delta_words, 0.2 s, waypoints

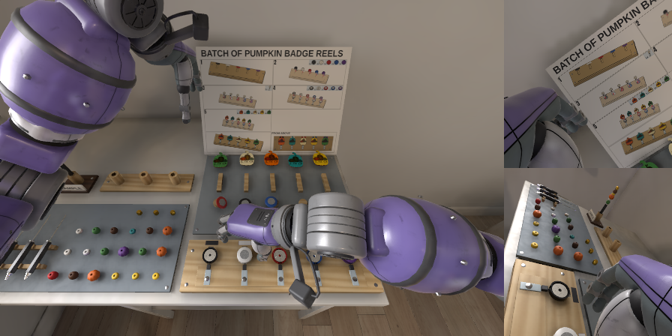R -19 425 152, -13 99 1, -87 -12 48, 65, tips 15 4 125, 24 85 125, 6 84 125, -10 40 66. L -126 240 386, 0 100 -1, 0 -1 -100, 96, tips 15 12 123, 21 -106 124, 4 -106 125, -13 -107 122. Base. Head 0 50. Camera 476, 0 77 64, 100 0 0

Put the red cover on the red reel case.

R left 9 down 1 away 31 tipnear 5 cw 15 tipleft 9 close 23t500511500i500490500m500490500r500500500 L right 0 tipaway 0 B501500500 E504501
